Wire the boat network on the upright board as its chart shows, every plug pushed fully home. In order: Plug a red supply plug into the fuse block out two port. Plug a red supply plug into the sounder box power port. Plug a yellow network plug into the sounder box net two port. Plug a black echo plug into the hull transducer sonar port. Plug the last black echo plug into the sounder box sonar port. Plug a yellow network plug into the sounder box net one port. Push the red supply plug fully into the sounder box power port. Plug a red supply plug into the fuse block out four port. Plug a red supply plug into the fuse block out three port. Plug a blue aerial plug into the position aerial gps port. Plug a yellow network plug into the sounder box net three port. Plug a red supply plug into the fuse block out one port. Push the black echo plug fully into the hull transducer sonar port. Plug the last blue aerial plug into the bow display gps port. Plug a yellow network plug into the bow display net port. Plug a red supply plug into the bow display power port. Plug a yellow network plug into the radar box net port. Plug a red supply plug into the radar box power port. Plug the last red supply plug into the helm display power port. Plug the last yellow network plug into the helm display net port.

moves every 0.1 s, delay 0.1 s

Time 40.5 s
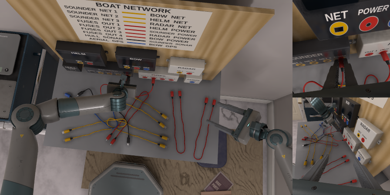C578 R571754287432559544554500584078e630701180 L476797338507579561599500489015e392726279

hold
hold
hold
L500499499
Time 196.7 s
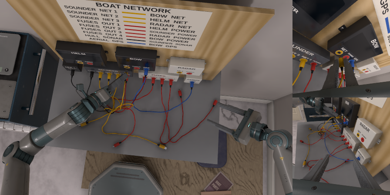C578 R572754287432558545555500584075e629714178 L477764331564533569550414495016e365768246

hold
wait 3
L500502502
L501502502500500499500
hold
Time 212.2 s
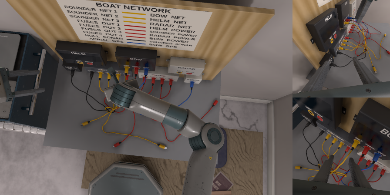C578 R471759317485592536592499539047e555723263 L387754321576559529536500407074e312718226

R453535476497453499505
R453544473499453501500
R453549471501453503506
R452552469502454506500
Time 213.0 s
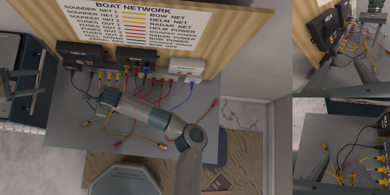C578 R440785299459591505513501599070e543736262 L387754321576559529536500407074e312718226

R461548462498461515500
R470537469498470513500
R480526479498479510500
R489514489
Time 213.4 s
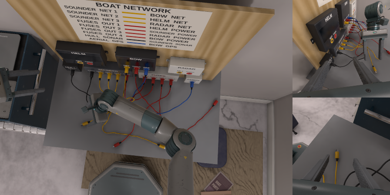C578 R427800286448584483470501595074e535747257 L387754321576559529536500407074e312718226

R496508496499495503503
R499503500500498501500
hold
hold
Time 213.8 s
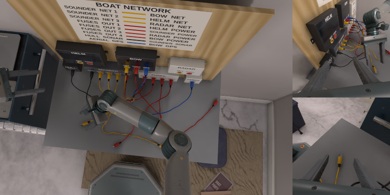C578 R424803283446581477461500592077e532750256 L387754321576559529536500407074e312718226

hold
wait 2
R499507501500500500460
R498512500500500500460
R497522499500500500470
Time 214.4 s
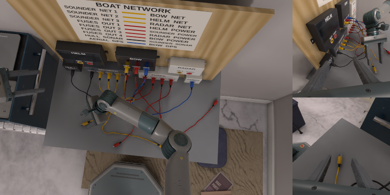C578 R424804283446581477460500592048e532750256 L387754321576559529536500407074e312718226

R497528499
R497530500
R498528501
R499522502
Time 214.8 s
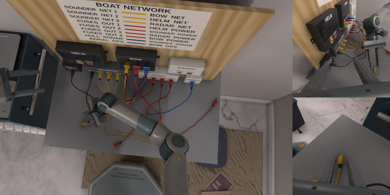C578 R423813282446581477460500592033e530754254 L387754321576559529536500407074e312718226

R500516502
hold
R500505502500500500467
hold
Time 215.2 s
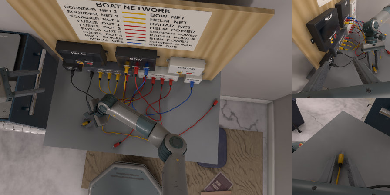C578 R422816282446581477460500592032e529755253 L387754321576559529536500407074e312718226

hold
R501502502
R501501502
R502495502
R504486503499502499500
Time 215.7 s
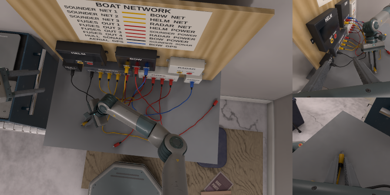C578 R422816282446581477460500592016e529755253 L387754321576559529536500407074e312718226

R514473504498506497500
R527463505496511494500
R545459506492518490500e545478507
R558458506488523488500
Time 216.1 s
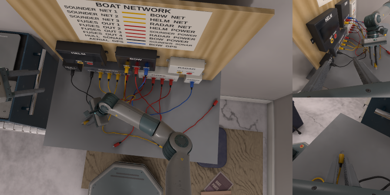C578 R427807282447583479468503595016e533752255 L387754321576558529536500407074e312718226

R568461504484528487500
R573464503482531488500
R575470501479533490500
R575473501478535493500
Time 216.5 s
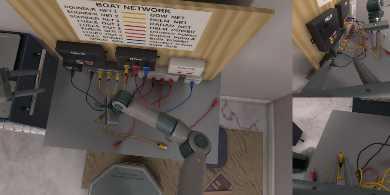C578 R448794283453586481500521598016e550745256 L387754321576558529536500407074e312718226

R573476501476536497500
R569477503476537502500
R565479507478538507500
R562479512480539510500
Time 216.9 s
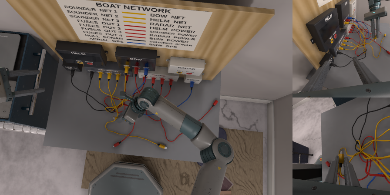C578 R471786284447582480537544582016e570742249 L387754321576558529536500407074e312718226

R560478520482540514500
R559477527485541517500
R560476534488542520500
R560476538492541520500
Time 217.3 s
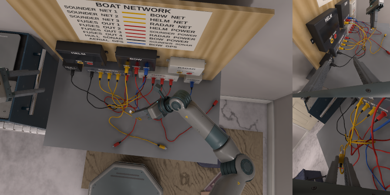C578 R490778289429570493559564549016e589743235 L387753321576558529536500407074e312718226

R546482531495531515500
hold
hold
hold
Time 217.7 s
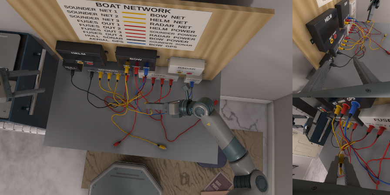C578 R503772298420558514560576526016e601744221 L387753321576559529536500407074e312718226

hold
hold
hold
hold
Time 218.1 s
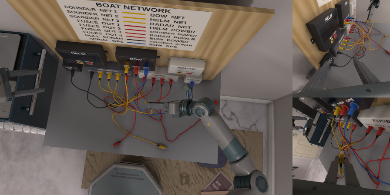C578 R503772298420558515560576525016e601744220 L387754321576559529536500407074e312718226

R503502502
hold
hold
hold
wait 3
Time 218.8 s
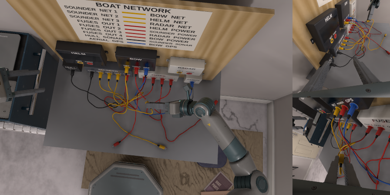C578 R503772298420558515560576525016e601744220 L387754321576559529536500407074e312718226

hold
hold
hold
hold
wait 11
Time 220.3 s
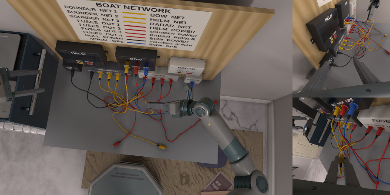C578 R503772298420558515560576525016e601744220 L387754321576559529536500407074e312718226

hold
hold
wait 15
R507501505500503502500
R513500510500507503500
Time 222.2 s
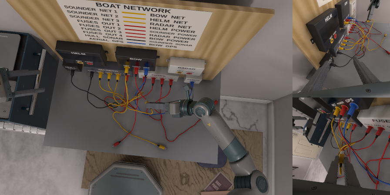C578 R503772298420558515560576525016e601744220 L387754321576559529536500407074e312718226

R525497518500515507500
R536494524501521509500
R545492529502526511500
R549491532502528512500
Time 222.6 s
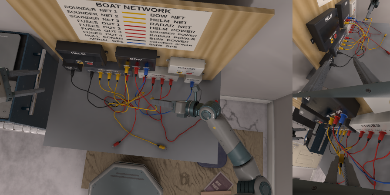C578 R511771303420552528558580516016e604744215 L387754321576558529536500407074e312718226

R550491533502529513500
R551491534503529512500
R549493534503527511500
R545494533504524509500
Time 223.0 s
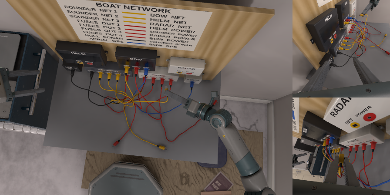C578 R526767313426541554549587501016e610745205 L387753321576559529536500407074e312718226

R536498532503518507500
R526501529502511504500
R517504524
R511504518
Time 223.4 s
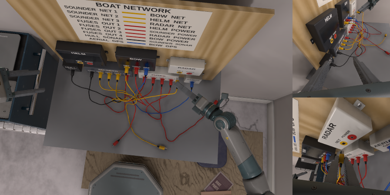C578 R536766322435534568542591495016e611745201 L387753321576559529536500407074e312718226

hold
R504503506500501500500
hold
hold
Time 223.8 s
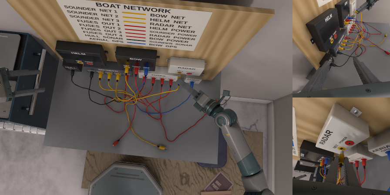C578 R538766325436534569541591495016e610746203 L387754321576559529536500407074e312718226

hold
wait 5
R503502504
R503501505500500501500
R502500506
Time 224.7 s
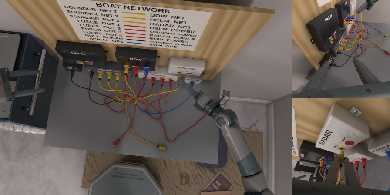C578 R538766325436533569541591494016e610746203 L387753321576559529536500407074e312718226

R502500506
R502500505501500501500
hold
hold
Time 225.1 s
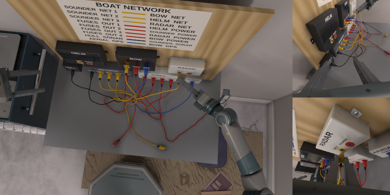C578 R538765327435533569541591495016e609747204 L387754321576559529536500407074e312718226

hold
hold
R503503505
R503503509
R503502513
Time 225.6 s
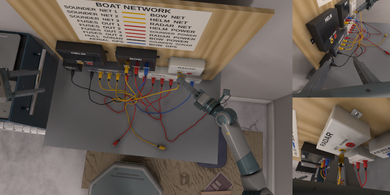C578 R538765327435532569540592495016e609747204 L387753321576559529536500407074e312718226

R503502516
R504502516499501500500
R504503515
R504503513
